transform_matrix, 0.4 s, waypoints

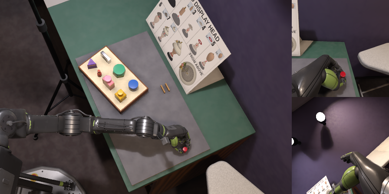R 403 -118 411, 19 98 -3, 95 -18 28, 96, tips 15 -12 123, 21 106 124, 4 106 125, -13 107 122, -28 104 102. L 675 300 39, 46 -45 -77, -71 -71 0, 6, tips 15 -30 124, 17 -58 125, 6 -44 70, -10 -40 62, -21 -40 55. Base. Camera 511 -65 1486, -1 36 -93, 99 12 3
right matrix: -0.264 0.945 0.191 0.403 0.083 -0.175 0.981 -0.118 0.961 0.275 -0.033 0.411; gripper: 0.096; thumb: 0.015 -0.012 0.123; index: 0.021 0.106 0.124; middle: 0.004 0.106 0.125; ring: -0.013 0.107 0.122; little: -0.028 0.104 0.102
left matrix: 0.542 -0.706 0.456 0.675 -0.541 -0.708 -0.453 0.300 0.643 -0.001 -0.766 0.039; gripper: 0.006; thumb: 0.015 -0.030 0.124; index: 0.017 -0.058 0.125; middle: 0.006 -0.044 0.070; ring: -0.010 -0.040 0.062; little: -0.021 -0.040 0.055
base: 0.000 0.000 0.000

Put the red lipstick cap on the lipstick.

right matrix: -0.265 0.945 0.192 0.404 0.083 -0.175 0.981 -0.118 0.961 0.276 -0.032 0.410
left matrix: 0.542 -0.706 0.457 0.659 -0.541 -0.708 -0.453 0.312 0.643 -0.001 -0.765 0.084; gripper: 0.000; thumb: 0.017 -0.048 0.119; index: 0.019 -0.041 0.119; middle: 0.006 -0.044 0.065; ring: -0.010 -0.041 0.057; little: -0.021 -0.040 0.053
